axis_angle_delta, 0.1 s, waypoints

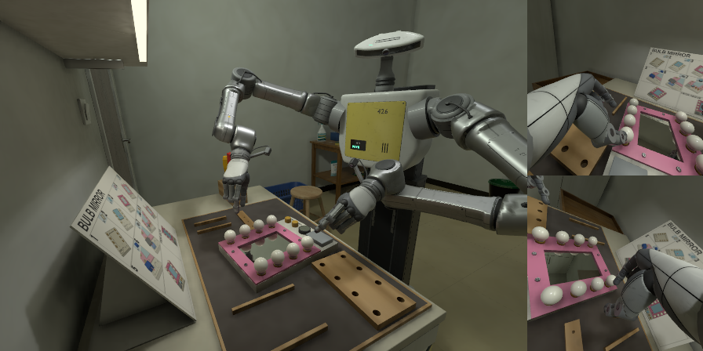R 635 -143 119, 7 6 -100, 80 60 9, 25, tips 14 22 134, 16 79 135, 7 47 80, -11 43 71. L 549 104 119, 52 -54 -66, -83 -51 -23, 34, tips 13 -16 134, 16 -86 136, 7 -47 79, -11 -43 71. Base. Camera 1000 444 426, -59 -75 -29, -77 63 -5

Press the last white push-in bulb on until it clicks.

right position: -1.8 10.5 0.0; rotation: -0.65 -0.62 -0.44 0.1; gripper: 2.6; thumb: 0.0 -0.1 0.0; index: 0.0 0.0 0.0; middle: 0.0 0.0 0.0; ring: 0.0 0.0 0.0
left position: 1.6 5.1 3.0; rotation: 0.77 0.49 -0.41 15.5; gripper: 4.6; thumb: -0.1 0.8 0.0; index: 0.0 -0.8 0.0; middle: 0.0 0.0 0.1; ring: 0.0 0.0 -0.1
base: 0.0 0.0 0.0
